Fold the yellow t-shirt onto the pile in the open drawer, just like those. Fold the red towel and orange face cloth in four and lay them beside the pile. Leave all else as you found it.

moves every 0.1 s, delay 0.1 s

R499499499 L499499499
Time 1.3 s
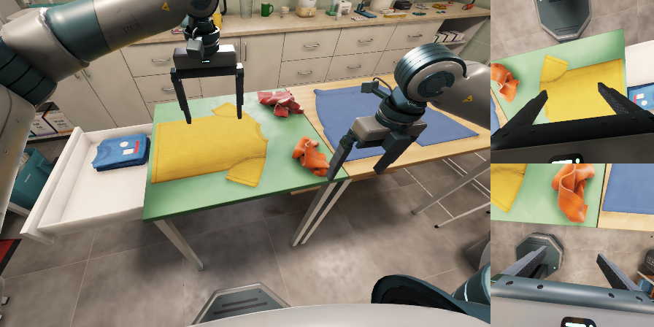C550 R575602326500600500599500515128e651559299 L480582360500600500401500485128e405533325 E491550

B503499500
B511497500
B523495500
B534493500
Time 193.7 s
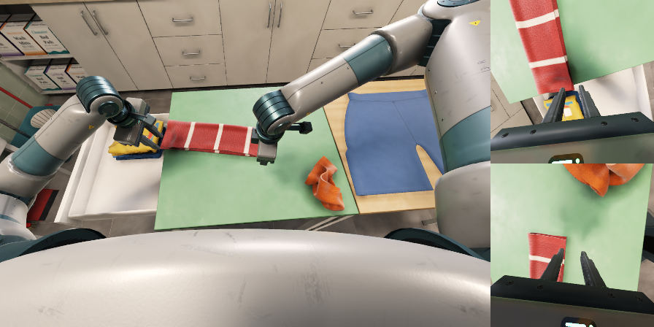C563 R518642329502599517485517403060e593548341 L423643345504598519489519402034e361604279 E500563

R491498508498499500500 L494498507490488492500e492480510
R489498509 L494497507490487492500e496485510
R489498509498499500500 L494497507490487492500
R487498509 L494497507489486492500
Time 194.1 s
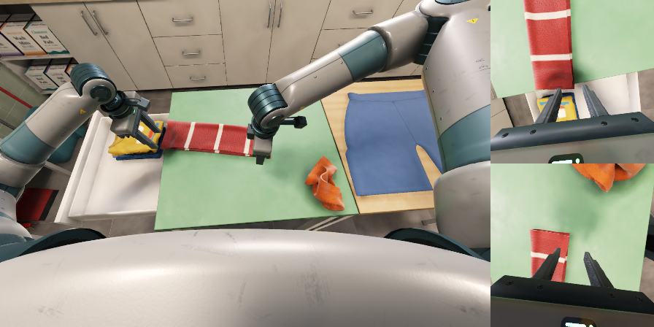C563 R514642332502599514486515402060e591547341 L421643347511599508504507400052e359598281 E500563

R487498510498500501500 L495497508489486491500
R486498511498500501500 L495497508488485491500e502495509
R485499512498499501500 L495497508488485491500e498490508
R484499512498499500500 L495497508488484491500e499491509
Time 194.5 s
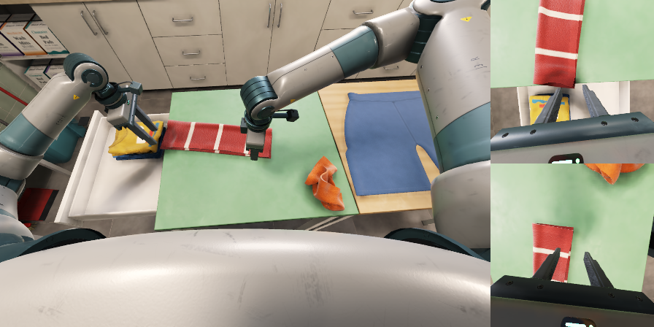C563 R510641336502599512486512402060e587547342 L419642350521598497521493403052e359597284 E500563

R483499512498499500500e485499504 L495497508488484490500
R482498512498499501500e485499504 L496497509488483490500
R482498513498499501500e486499503 L496497509487483490500
R481499513497499501500e485502503 L497497508487483490500
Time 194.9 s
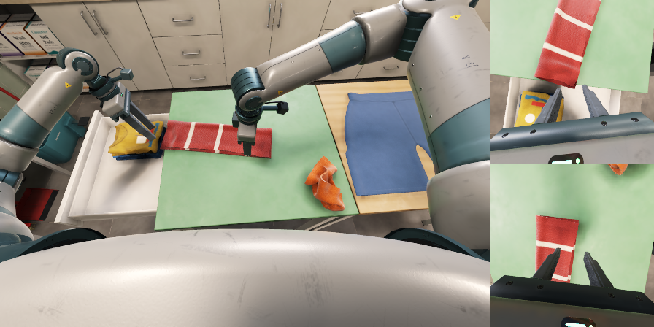C563 R504641340501600509487509401060e583546343 L417642353533594488537476410052e360596286 E500563

R481500513e482504503 L497497508486483489500
R479500513498500501500e481504503 L497497509486483489500
R477500514498500501500 L497497509486482489500
R475501515 L498499509486482490500
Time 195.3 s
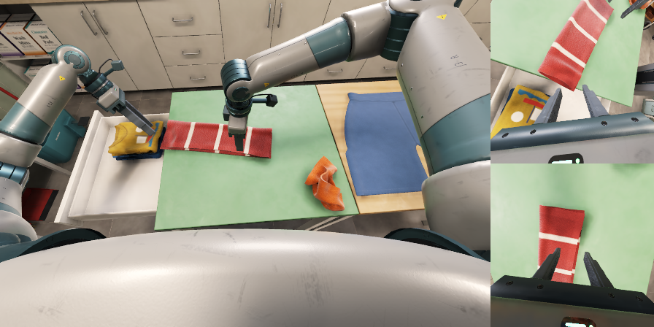C563 R497641345501600506488506401060e577547344 L416641356548586481549456425052e362597288 E500563

R474502516498500500500 L498501510486482490500
R473504516499499500500 L499504510486482489500
R472505517499499500500 L499507511486482489500
R472506516499499501500 L499510510486482489500
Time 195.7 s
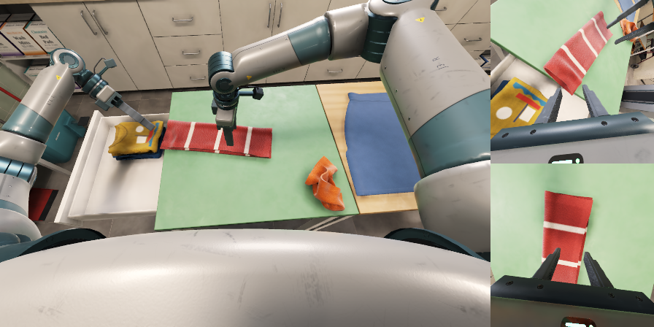C563 R487643351501600504488504401060e568549345 L415642360562575479556438445052e364599289 E500563

R472506516499500501500 L499512510486482489500
R473506515499500501500 L499513510486482489500
R474507514499500501500 L499514509486482490500
R477508512 L500514508487482490500
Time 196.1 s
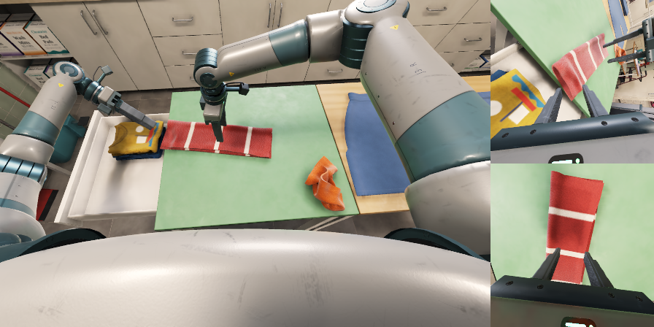C563 R478645356500600502489502401060e559552345 L414647364575563482556424468052e367603290 E500563

R479508510499499501500 L501514507487482490500
R482507508499499501500 L501513505488484491500
R485507506 L502513503489486492500
R488507504499500500500 L503513501493491495500
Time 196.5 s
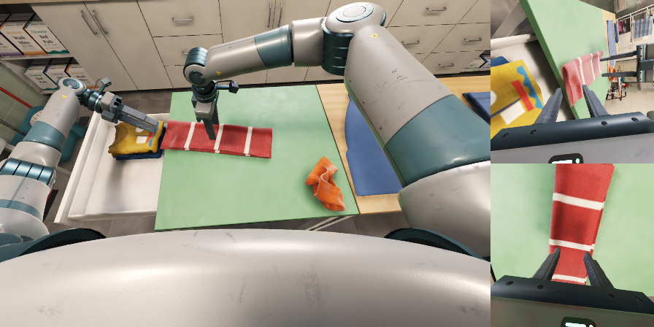C563 R472648360500600500489500401060e552556344 L415652366585552488551415490052e370606289 E500563

R491507503 L504514500
R493507502 L504514499
R494507501 L505514498
R495507501 L506510498
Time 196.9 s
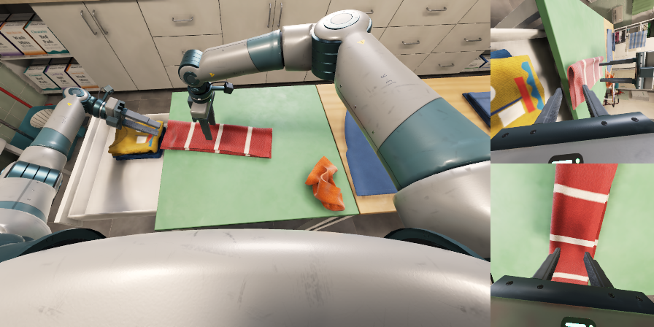C563 R469651361500600500489500401060e548558344 L415657366586550491550413495052e372609289 E500563

R495507500 L507507498
R496507500 L507503498
R497507500 L508502498
R498507500 L508500499
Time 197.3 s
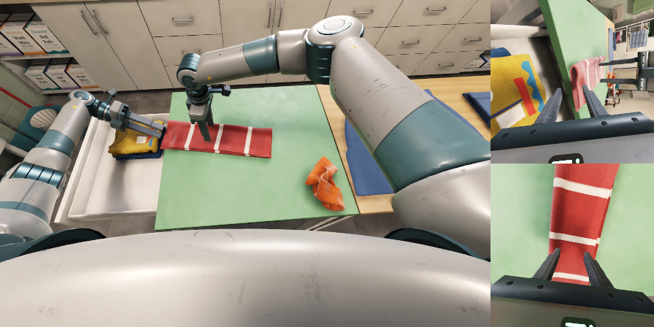C563 R467653361500600500489500401060e546560343 L418659366586550491550413495052e372610289 E500563

R499506500 L509500499
R499506499 L509499499
R500505499 L508500498
L506499498
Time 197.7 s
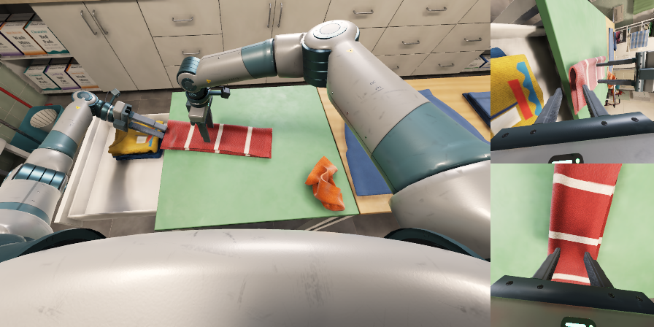C563 R466656361500600500489500401060e545562343 L420659366586550491550413495052e373611289 E500563

hold
hold
R501499499
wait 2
R501500499
R501502499
R501504499
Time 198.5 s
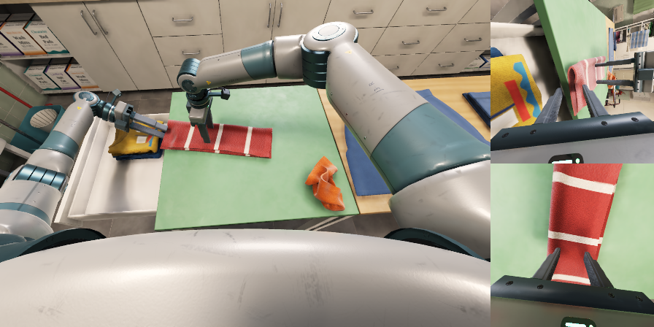C563 R466656361500600500489500401060e545562343 L421660366586550491550413495052e373611288 E500563

R501505499
R501504499
R501504499
R501503499
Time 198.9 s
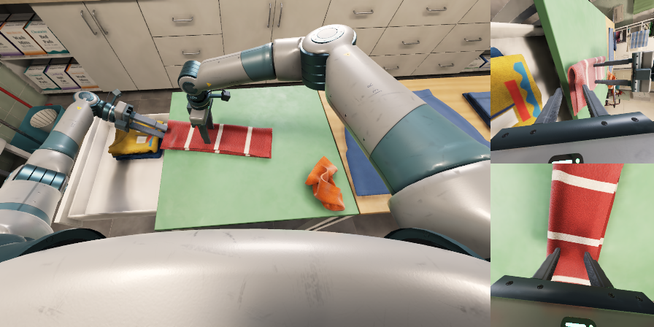C563 R466658361500600500489500401060e545563342 L421660366586550491550413495052e373611288 E500563

R501503499
R501503499
R501504499
R501499499
